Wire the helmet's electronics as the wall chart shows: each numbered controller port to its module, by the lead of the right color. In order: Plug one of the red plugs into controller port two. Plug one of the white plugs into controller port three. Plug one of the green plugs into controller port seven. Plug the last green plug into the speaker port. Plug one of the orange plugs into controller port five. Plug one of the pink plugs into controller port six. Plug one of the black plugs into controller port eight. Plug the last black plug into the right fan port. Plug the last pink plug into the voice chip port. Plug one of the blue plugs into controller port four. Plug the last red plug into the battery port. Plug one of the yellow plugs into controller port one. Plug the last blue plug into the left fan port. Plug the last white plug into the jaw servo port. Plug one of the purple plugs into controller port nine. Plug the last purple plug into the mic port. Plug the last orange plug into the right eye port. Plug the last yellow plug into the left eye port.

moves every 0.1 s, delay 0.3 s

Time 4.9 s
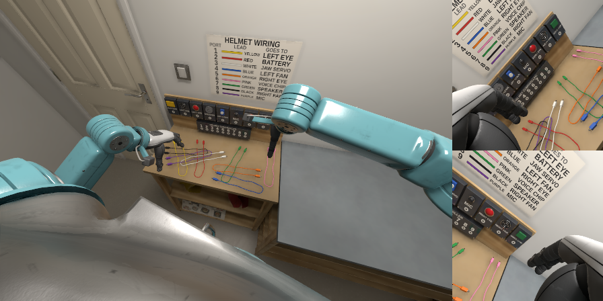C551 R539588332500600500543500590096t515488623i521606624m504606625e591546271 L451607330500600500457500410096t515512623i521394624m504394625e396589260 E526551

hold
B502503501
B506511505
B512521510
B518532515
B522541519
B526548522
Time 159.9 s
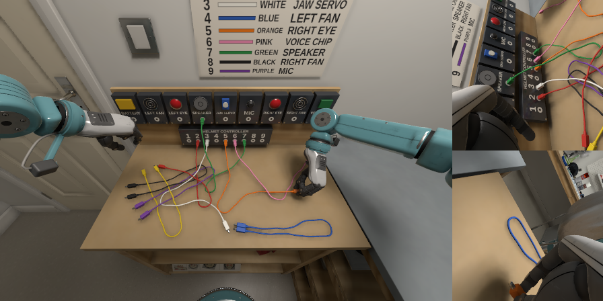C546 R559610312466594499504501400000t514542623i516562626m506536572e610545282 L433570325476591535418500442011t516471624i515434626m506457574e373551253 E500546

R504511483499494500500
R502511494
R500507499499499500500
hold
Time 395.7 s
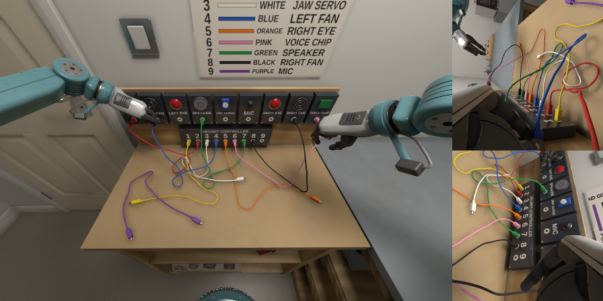C546 R568570326524591535418500557011t516528624i515566625m506543574e632535252 L435578364519582554406500534000t521455621i515436627m505464572e390533281 E500546

hold
hold
L497502505
hold
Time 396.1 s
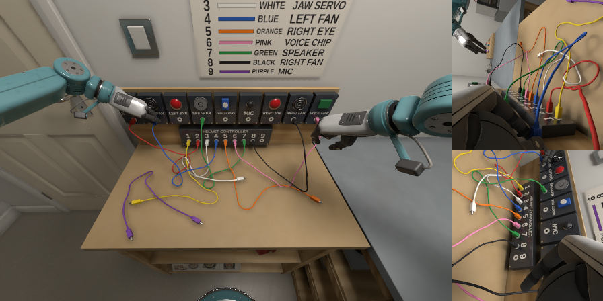C546 R568570326524591535418500557011t516528624i515566625m506543574e632535252 L434578365520582554406500534000t522453620i515435628m505464572e391533282 E500546

Lt497488494i503520494
Lt499496499i501507499
L498502504501498501500t500501500i500499500
Lt500502501
L500501501500498500500t499503500i500500499
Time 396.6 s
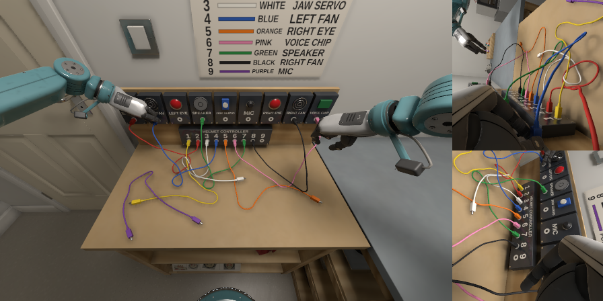C546 R568570326524591535418500557011t516528624i515566625m506543574e632535252 L434578365520582554406500534000t522453620i514434628m505464572e391533282 E500546

Lt500503500i500500499
L500500499500497500500t498508501i499497499m500499501
L502501496500491500500t496510502i500501498m501496501
L505501493500484500500t495509503i501504498e484491485
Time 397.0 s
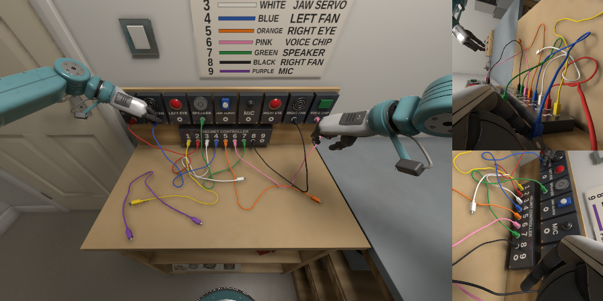C546 R568570326524591535418500557011t516528624i515566625m506543574e632535252 L434578366518582555405500531000t522455621i514432628m505464572e391533281 E500546

L507501491500480500500t496507502i501505499m500494502e483486481
L507500491500479500500t497505502m500496502
L505500494500487499500t498503501i500503500
L502500497500495499500m500498501
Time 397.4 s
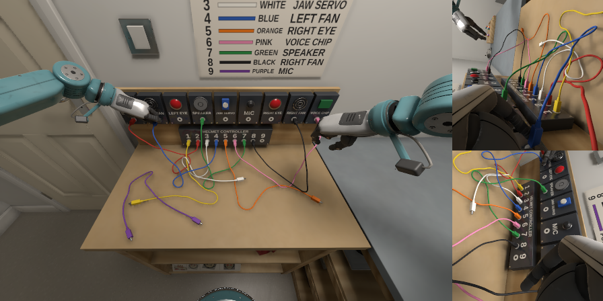C546 R568570326524591535418500557011t516528624i515566625m506543574e632535252 L435579364506582557401499511004t518466624i515434625m506460573e385530275 E500546

hold
Lm500499500
hold
Lt499497500i500503500
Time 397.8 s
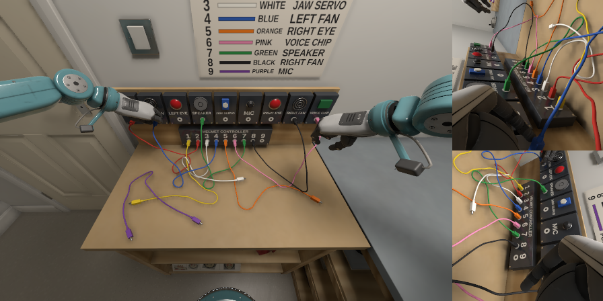C546 R568570326524591535418500557011t516528624i515566625m506543574e632535252 L436579362499582558400500498008t516469624i515436625m506457574e383527272 E500546

Lt499495500i500505500
Lt500495500i501505500
Lt500495500i501506500
Lt500495500i500500499
Lt501494498i501507498
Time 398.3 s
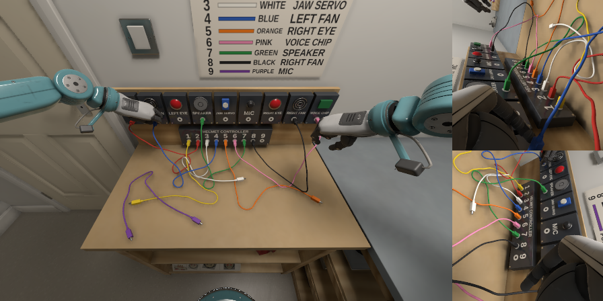C546 R568570326524591535418500557011t516528624i515566625m506543574e632535252 L436579362499582558400500499003t515466625i515439626m506456574e383527273 E500546

Lt502484493i503517493m500500497
Lt503476489i505527488
Lt503474488i505528487m500500497
Lm500500497
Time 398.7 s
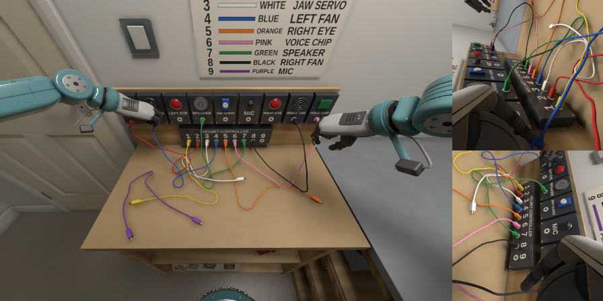C546 R568570326524591535418500557011t516528624i515566625m506543574e632535252 L436579362499582558400500499000t515463625i516440626m506456574e383527273 E500546

Lm500500497
Lm500500497
Lm500500497
Lm499505500
Lm499505500
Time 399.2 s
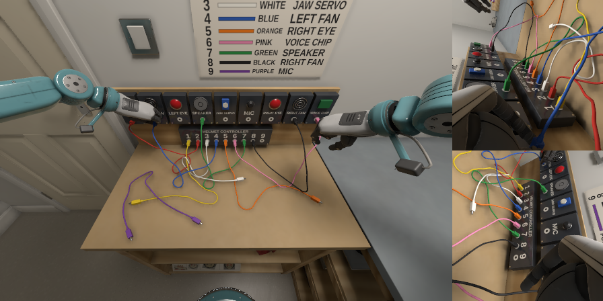C546 R568570326524591535418500557011t516528624i515566625m506543574e632535252 L436579362499582558400500499000t515462624i516442625m506456569e383527273 E500546

Lm499504501
Lm500503502
Lm500503503
Lm500503503
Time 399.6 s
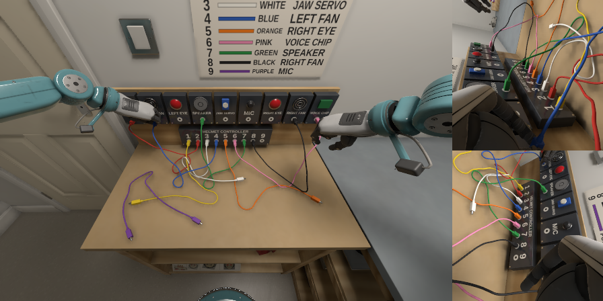C546 R568570326524591535418500557011t516528624i515566625m506543574e632535252 L436579362499582558400500499000t515462624i516442625m506462570e383527273 E500546

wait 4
L499499503500502500500
L498499506501503500500
L497499508501503500500
L497500509
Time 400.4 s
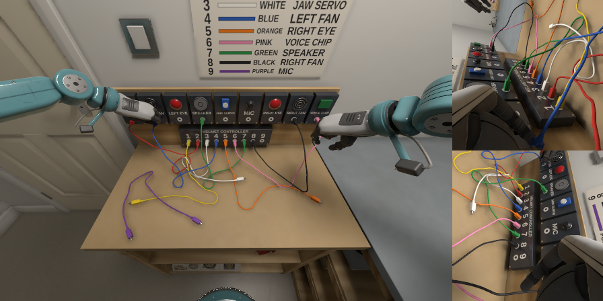C546 R568570326524591535418500557011t516528624i515566625m506543574e632535252 L436579362500582557400500500000t515462624i516442625m506464572e383528273 E500546

L497500509
hold
hold
hold
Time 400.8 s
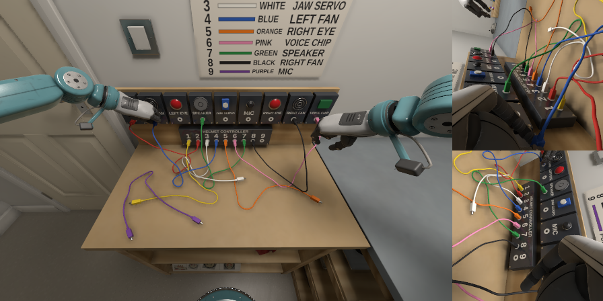C546 R568570326524591535418500557011t516528624i515566625m506543574e632535252 L436579364502582557400500503000t517462624i516442625m506464572e384529275 E500546

hold
hold
hold
hold
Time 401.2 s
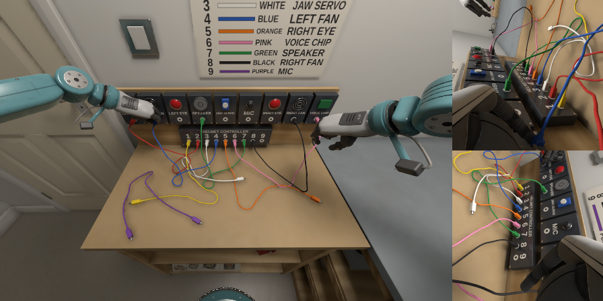C546 R568570326524591535418500557011t516528624i515566625m506543574e632535252 L436578364502582558400500503000t517462624i516441625m506464572e385529275 E500546

hold
L499501501500498500500
L501501498500497500500
hold
L500500499
hold
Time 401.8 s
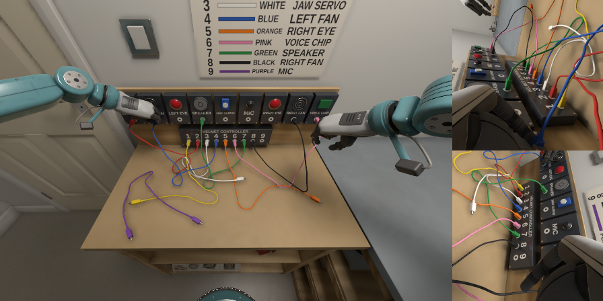C546 R568570326524591535418500557011t516528624i515566625m506543574e632535252 L436578363501582558400500501000t516462624i516442625m506464572e384528274 E500546

hold
R491504499501503499500 L500500499t501487495i502514495
R480509498501507499500 Lt501500500i500501500
R465516497502512498500 Lt500501500i500499500
R453521496503516497500 L500499498t500501500i500499500
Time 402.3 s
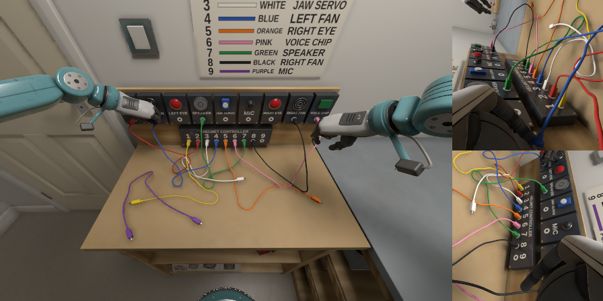C546 R566571326525590535419500558011t516528624i515566625m506543574e631535253 L436578363500582558400500501000t516462624i516441625m506464572e384528274 E500546

R446523495504518496500e455511565 L500494493t500501499i500498499
R445523495504519496500e440513567 L499487486500498500500t501502500i500498500
R445523495504519496500e430516561 L499482472499493500500t500507500i499494500m500498500
R446525496503518496500e423519550 L499482459496486500500i500496500m501498500
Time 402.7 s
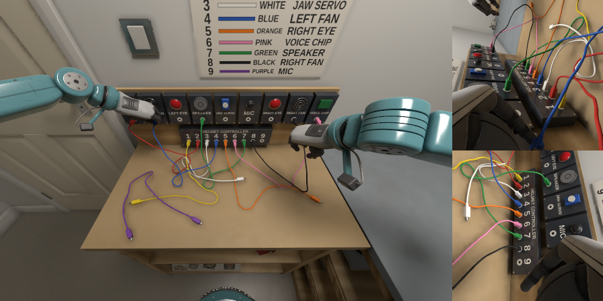C546 R549579324536588531433501574011t516528624i515566625m506543574e619539274 L436578362500582558400500500000t516465624i516439626m506464572e383528272 E500546

R449525499503517496500e424519537 L499487453493479499500m500495502
R453526501502516496500e427511526 L498495453492475498500
R461530507502515496500e436499517 L498499455492474497500m500497500e486499471
R469532514502513497500e448500509 L497499456492474496500m500498500e486511476
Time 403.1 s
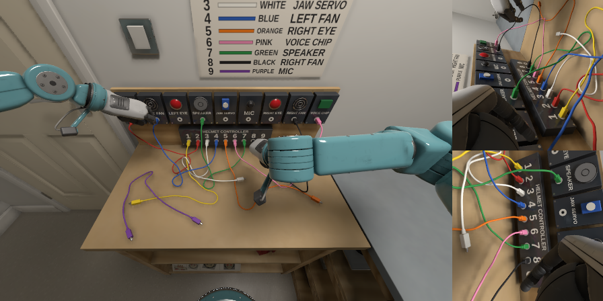C546 R527589323548584524455500589011t516528624i515566625m506543574e587546295 L435571346489584553402499481008t515471624i516435625m506462573e376520261 E500546

R479528516501509498500e465508502 L497499465494478497500m500498500
R488520512500505499500e480509500 L498499477496485498500
R495511507500502500500 L500499488497492499500
Lm500499501
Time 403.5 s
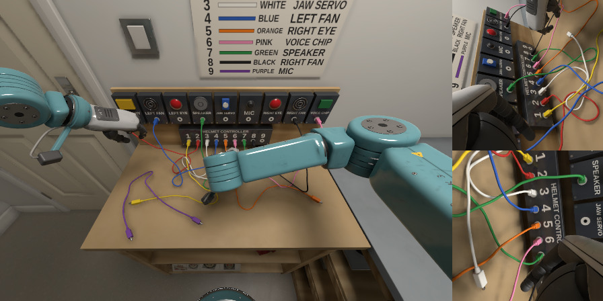C546 R513602327557581515474500597011t516528624i515566625m506543574e564548300 L434570328477589538415500448010t515472624i516434625m506458573e371521250 E500546

R500501501
Lm500499501
hold
R500509499499500503500
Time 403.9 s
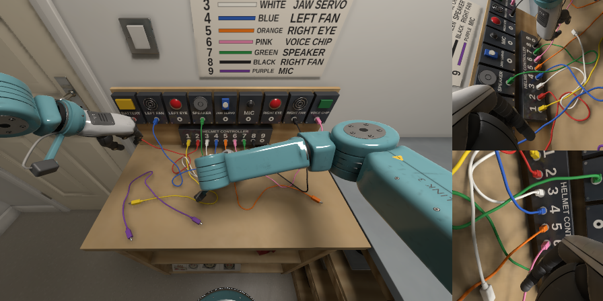C546 R512604329557581514476500597011t516528624i515566625m506543574e562549299 L433570325475591534419500442011t515472624i516434625m506457574e370522248 E500546

R500520497499500506500
R500523497499500505500
R500519499
R500514500
